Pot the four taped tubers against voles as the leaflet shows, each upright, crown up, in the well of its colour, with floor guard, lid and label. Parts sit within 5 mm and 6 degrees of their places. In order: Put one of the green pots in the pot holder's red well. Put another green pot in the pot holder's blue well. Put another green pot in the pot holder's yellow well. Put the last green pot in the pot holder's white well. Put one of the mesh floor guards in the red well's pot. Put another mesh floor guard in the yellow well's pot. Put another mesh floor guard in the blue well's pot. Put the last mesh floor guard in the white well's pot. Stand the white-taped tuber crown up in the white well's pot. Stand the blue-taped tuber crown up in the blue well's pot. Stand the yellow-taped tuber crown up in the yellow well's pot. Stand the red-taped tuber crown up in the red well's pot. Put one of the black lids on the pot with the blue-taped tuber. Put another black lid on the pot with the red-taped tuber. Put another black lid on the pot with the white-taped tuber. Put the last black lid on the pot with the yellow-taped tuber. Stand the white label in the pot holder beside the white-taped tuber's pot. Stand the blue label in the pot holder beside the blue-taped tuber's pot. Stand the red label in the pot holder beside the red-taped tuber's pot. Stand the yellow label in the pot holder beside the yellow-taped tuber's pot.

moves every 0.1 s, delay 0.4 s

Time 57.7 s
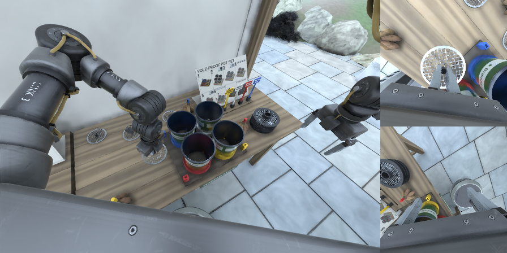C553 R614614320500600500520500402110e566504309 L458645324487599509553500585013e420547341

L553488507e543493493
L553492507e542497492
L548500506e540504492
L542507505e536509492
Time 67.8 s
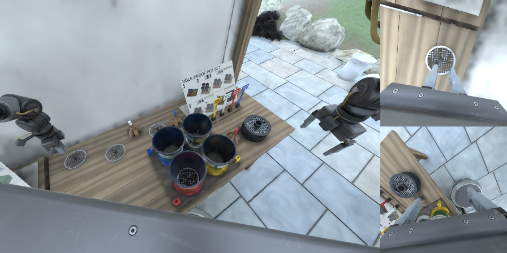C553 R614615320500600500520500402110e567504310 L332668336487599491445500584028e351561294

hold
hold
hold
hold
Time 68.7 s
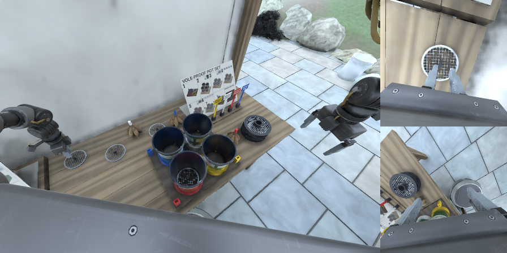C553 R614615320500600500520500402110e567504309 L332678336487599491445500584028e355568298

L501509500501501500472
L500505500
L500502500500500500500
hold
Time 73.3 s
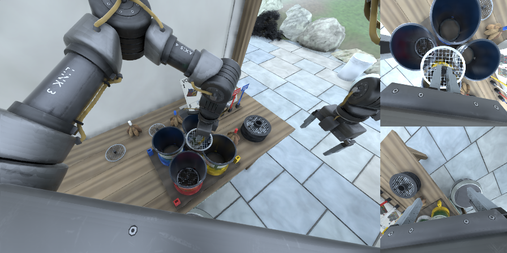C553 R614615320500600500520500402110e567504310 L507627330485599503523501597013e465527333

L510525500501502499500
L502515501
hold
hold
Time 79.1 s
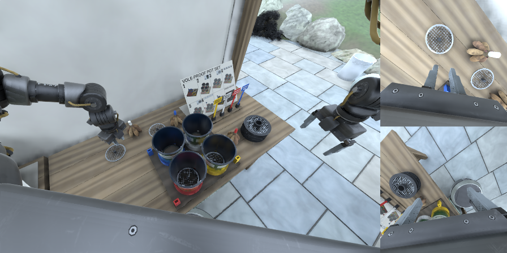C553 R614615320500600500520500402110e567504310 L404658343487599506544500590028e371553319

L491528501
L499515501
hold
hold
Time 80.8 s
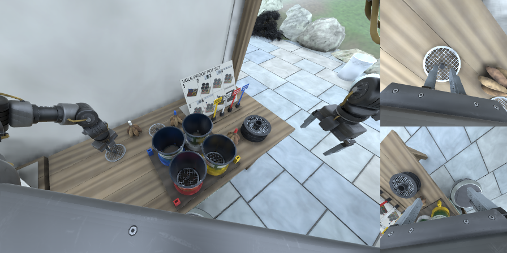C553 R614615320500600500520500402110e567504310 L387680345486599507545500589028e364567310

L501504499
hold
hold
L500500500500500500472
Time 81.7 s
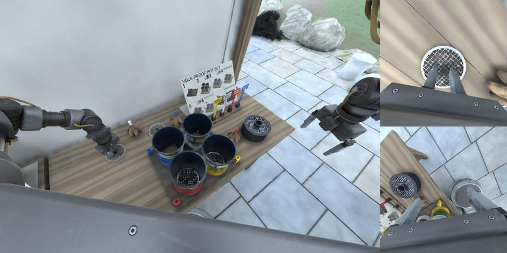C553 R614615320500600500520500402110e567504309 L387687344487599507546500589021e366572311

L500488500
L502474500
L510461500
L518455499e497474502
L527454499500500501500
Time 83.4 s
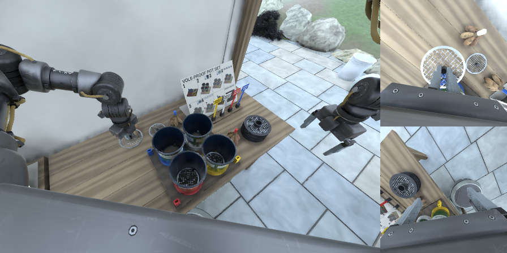C553 R614615320500600500520500402110e567504309 L427644343486599507546500589013e385546329

L552489498
L548499498
L539510498
L524517499
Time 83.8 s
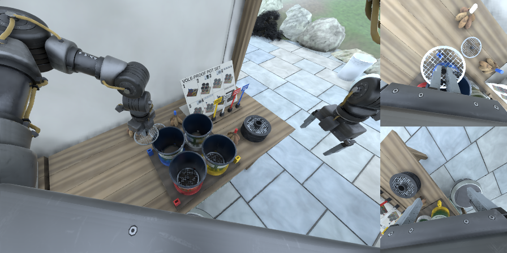C553 R614615320500600500520500402110e567504309 L448635342486599507546500589013e407535337

L510519500
L502513500
L500505500
hold
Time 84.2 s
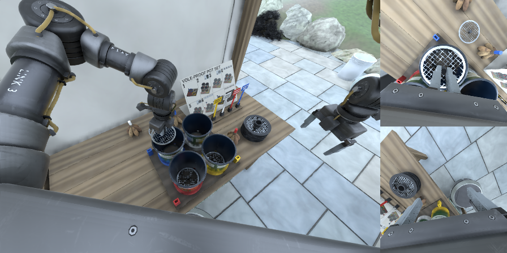C553 R613614320500600500520500402110e566504309 L468634341485599507546501589013e426535340

hold
hold
hold
L499509499e502504501
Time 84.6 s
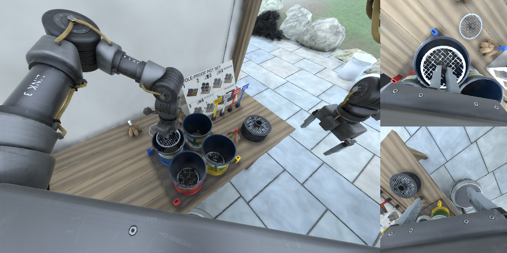C553 R614614320500600500520500402110e567504309 L471640341486599507546500589013e430539341

L499521498e505513502
L500534498
L501541499
L500546500501499499500
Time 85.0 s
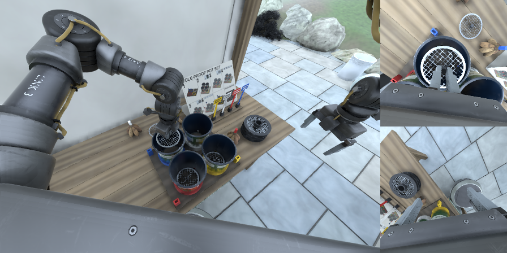C553 R614614320500600500520500402110e567504309 L471640341486599507546500589013e430539341

L500547500
L499547500
L500545500e508533497
L500539499
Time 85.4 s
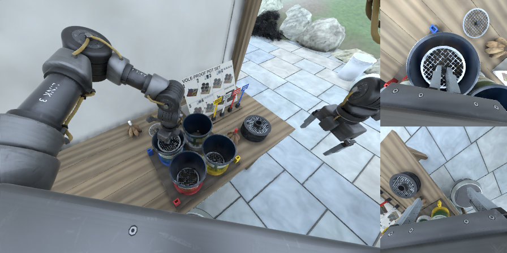C553 R614615320500600500520500402110e567504309 L471653341486599507546501589013e432549342

L500530500e501526496
L500519500e497523496
L500510499500500500515e496515497
L500504500500500500509
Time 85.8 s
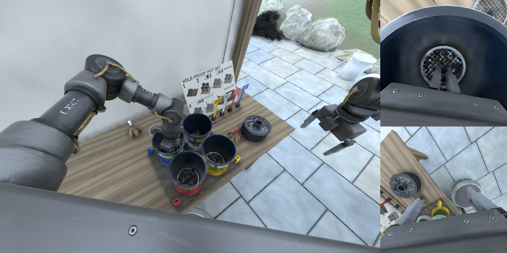C553 R614615320500600500520500402110e567504309 L471673341486599507545500589013e435565342

L500501500
hold
hold
hold
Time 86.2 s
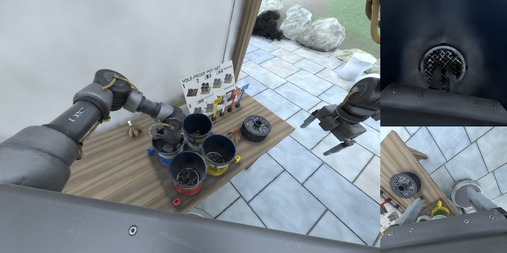C553 R614615320500600500520500402110e567504309 L471683341486599507545500589013e434574340

hold
hold
hold
L500487500
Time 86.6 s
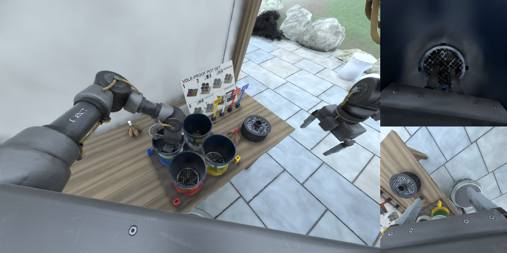C553 R614615320500600500520500402110e567504309 L471683341486599507545500589022e434575340

L500472500
L500457500
L500448500500500500506
L498444502e493455504
L495445507e490456501
L489449517e484460498
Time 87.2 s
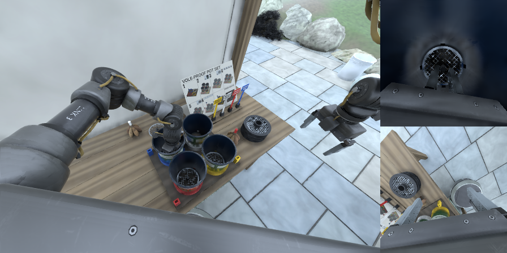C553 R614615320500600500520500402110e567504309 L471677341486599507545500589022e433571341

L483455527e479464496
L476472537
L472486544
L470501547
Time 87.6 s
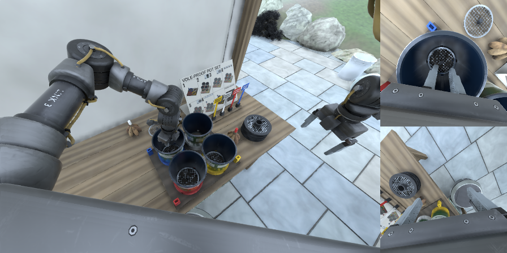C553 R613614320500600500520500402110e566503309 L470653342486599508545499589028e429552342

L470511547500501500500
L471521544
L474528542
L478538535e508526503
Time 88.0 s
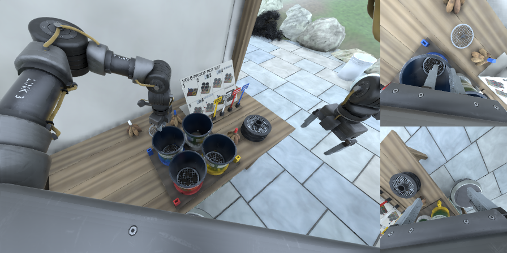C553 R614614320500600500520500402110e567504309 L461641357486599507545500589028e419542341

L482545528e513530503
L487551520
L493553513
L497544506
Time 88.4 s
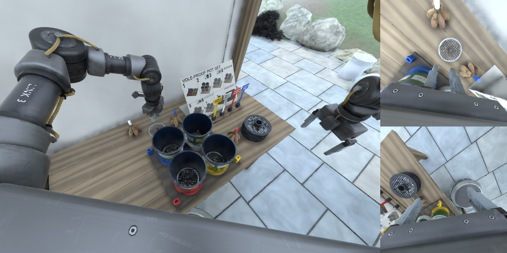C553 R614614320500600500520500402110e567504309 L449648376487599506546501589028e416548341

L499532501e508529497
L500517499e503518498
L501506499e499508498
hold
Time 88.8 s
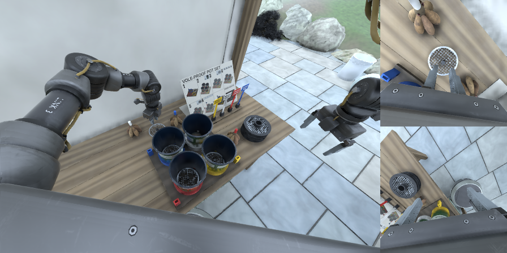C553 R614615320500600500520500402110e567504309 L443670385487599506546501589028e422564341

hold
L501506499
L501513498500500501500
L501517497
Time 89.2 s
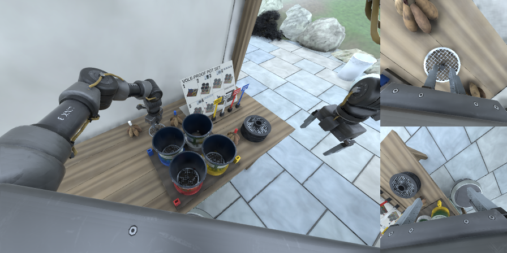C553 R614615320500600500520500402110e567504309 L443678386487599507546500589028e425572340

L501517498
L501514499
L500510500500500500472
L500505500
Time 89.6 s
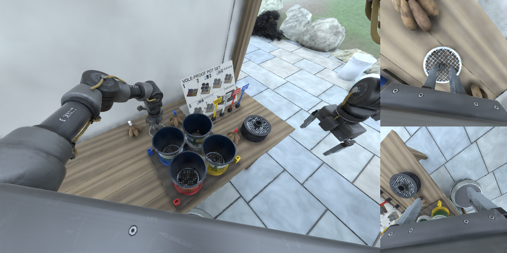C553 R614615320500600500520500402110e567504309 L443681385486599507546500589028e426575340

L500502500
L500501500
hold
hold
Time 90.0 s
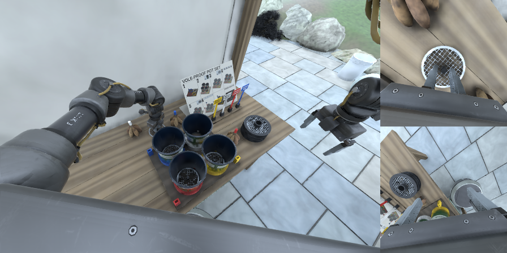C553 R614615320500600500520500402110e567504309 L443687385486599507546501589024e429580338

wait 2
L500488500
L501473500
L505458501
L511450500
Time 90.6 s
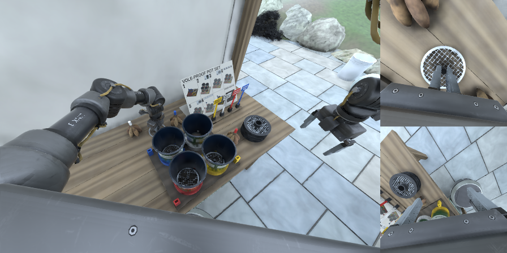C553 R614615320500600500520500402110e567504310 L443687385486599507546500589013e429580339

L519447501
L526450501e510465504
L533455500500500500500e517468503
L537459498
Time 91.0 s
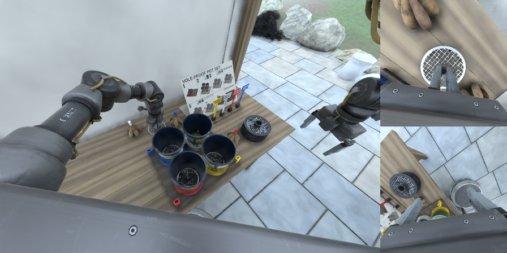C553 R614615320500600500520500402110e567504309 L444678385486599507546500589013e425572340

L542463495
L545466493
L546472490e536480498
L548474488e538478496
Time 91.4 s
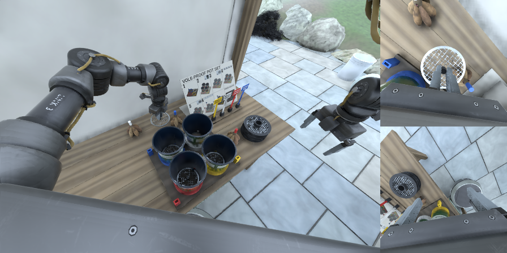C553 R614615320500600500520500402110e567504309 L452659385486599508546500589013e427558342

L547477484e537480494
L548479480e536481492
L547483476e535485491
L546488474500499499500e535488490
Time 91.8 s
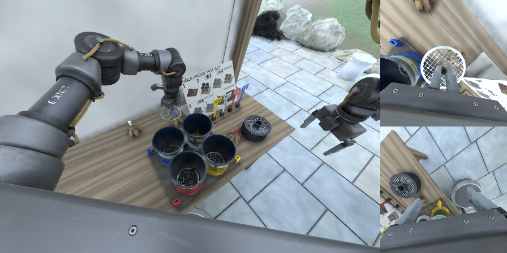C553 R614615320500600500520500402110e567504309 L473642382486599508546500589013e440549342

L540500474e531493490
L531511477
L518520484
L507521494
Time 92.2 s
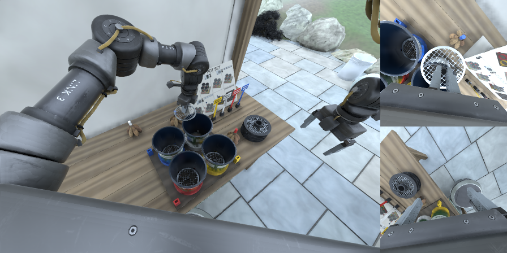C553 R614615320500600500520500402110e567504309 L493633374486599508546500589013e456541339

L501514499
L500505500
hold
hold
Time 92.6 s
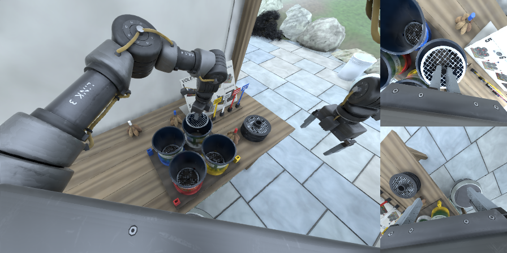C553 R613615320500600500520500402110e566504310 L506636365486599508545499589013e466541336

hold
hold
L500510500
L500521499500500501500
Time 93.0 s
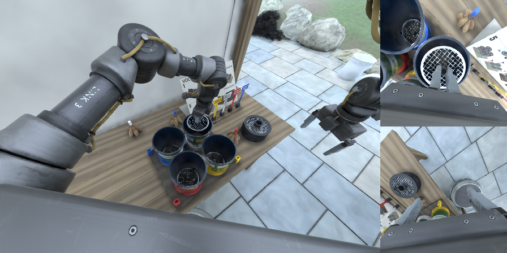C553 R614615320500600500520500402110e567504309 L507640365486599508545499589013e467544336

L500533499
L500541500
L500547500
L500547500
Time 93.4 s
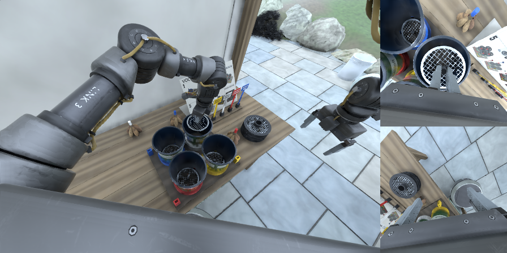C553 R614615320500600500520500402110e567504309 L507641365486599508545499589013e467545336

L501547500e509542491
L500545500e508545489
L500539499
L500530500
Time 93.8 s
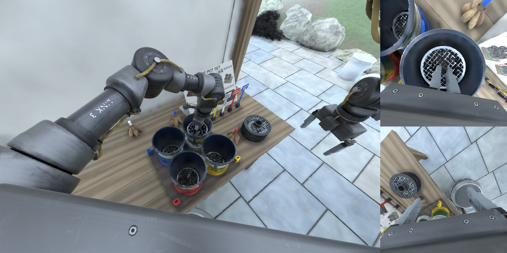C553 R614615320500600500520500402110e567504309 L507658364485599507545500589013e471558335

L500518500
L500510499500500500514e503513494
L499504500500500500509
hold
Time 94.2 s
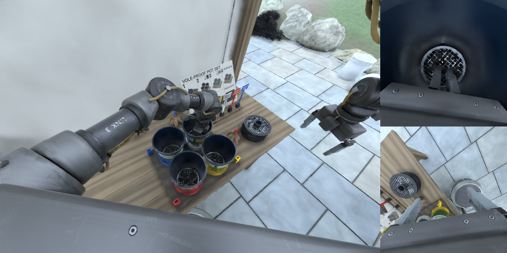C553 R614615320500600500520500402110e567504309 L507677364485599507545500589013e475576330

hold
hold
hold
hold
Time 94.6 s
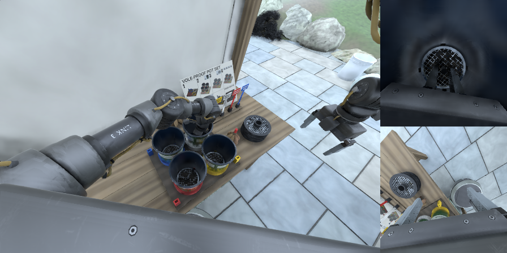C553 R614615320500600500520500402110e567504309 L507683364485599507545500589027e477582327

hold
L500488500
L500474500
L500459500
L499450499499500500510
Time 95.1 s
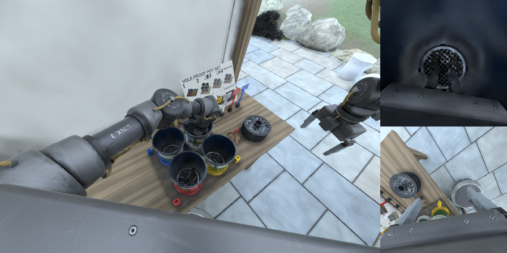C553 R614615320500600500520500402110e567504309 L507683364485599507545500589022e477582327

L495445501
L489446502499499500500e480454513
L477451503499497499500e470451513
L466458504499496499500e461455513
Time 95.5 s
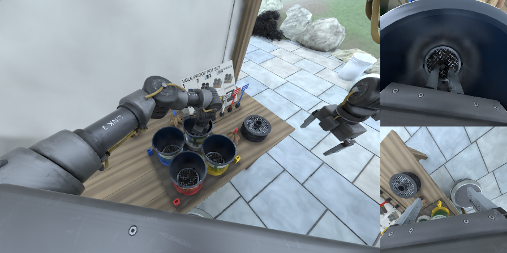C553 R614615320500600500520500402110e567504309 L507670364486599508545500589022e473574332

L456467506499495498500e452466511
L451476507498494498500
L447483508498494498500
L446488509498494498500
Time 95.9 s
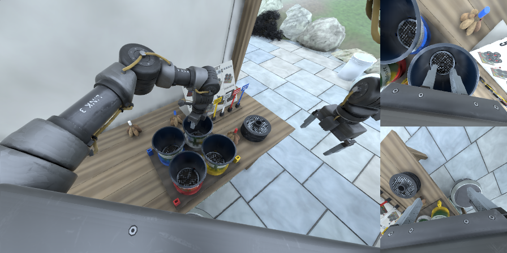C553 R613615320500600500520500402110e566504309 L500649366486599507543500590032e462555338

L446494508499494498500
L446496508499494498500
L446499508499494498500e451495494
L445501508499494498500e454497492
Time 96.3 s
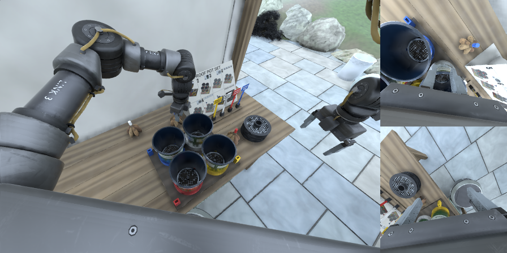C553 R614615320500600500520500402110e567504309 L480639369489599504536500593032e441544341

L445503508499494498500e455500490
L446504509499494497500e458502489
L447505509499494497500e460508488
L447507509500494498500
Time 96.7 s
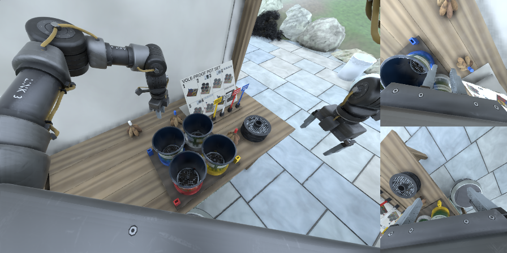C553 R614615320500600500520500402110e567504309 L457638372492600502527500596032e419542340

L446511508500494498500
L448515508500494498500
L453522507500494498500
L460528506500495498500
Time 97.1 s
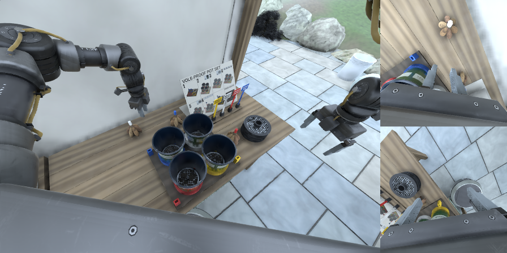C553 R614615320500600500520500402110e567504309 L434640376496600500518500598032e401543336

L475528504
L489524502500499500500
L498514501
hold
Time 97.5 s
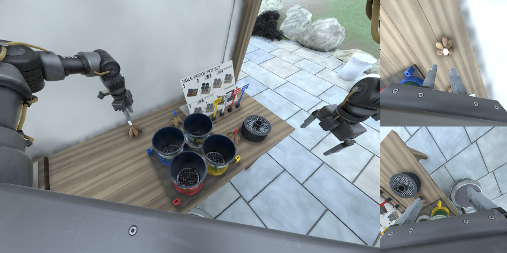C553 R614615320500600500520500402110e567504309 L413647379500600500510500600032e389549331

hold
hold
hold
L500500500
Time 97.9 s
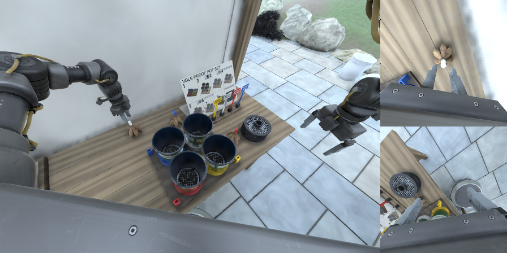C553 R614615320500600500520500402110e567504309 L408656380500600499508501600032e388556330

L500504500
L501512499
L501518499
L500522499e506511502
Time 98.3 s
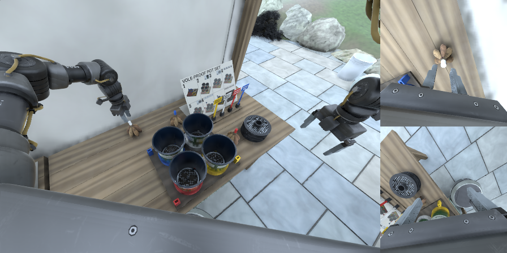C553 R614615320500600500520500402110e567504309 L408656380500600500508500600032e388556331

L500520499
L500515499
L501509500501500500468
L500504500
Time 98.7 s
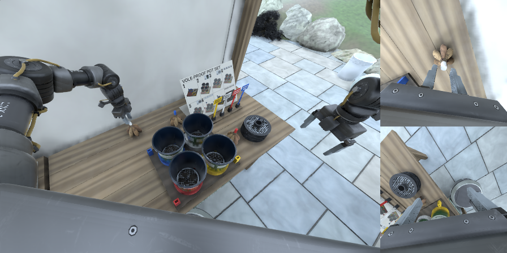C553 R614615320500600500520500402110e567504309 L408661380500600500508500600032e389559331

hold
hold
L500500500
hold
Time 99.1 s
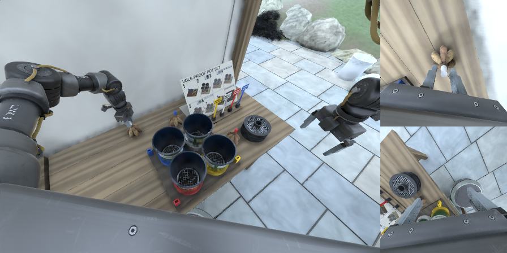C553 R614615320500600500520500402110e567504309 L408667380500600500508500600032e391563331

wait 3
L501487500
L502472500
L508457499
L515450497
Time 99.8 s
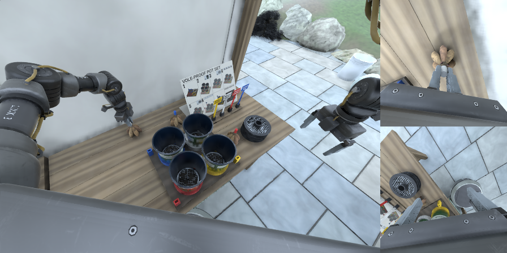C553 R614615320500600500520500402110e567504309 L408667380500600500508500600014e391563332

L524449495
L532453494e509469503
L540459494
L544464494
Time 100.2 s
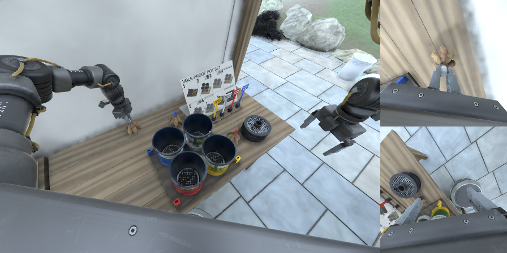C553 R614615320500600500520500402110e567504309 L410657380500600501508499600014e388556330

L547469493499500500500
L550471492
L552474491e533477509
L552477491e535477508
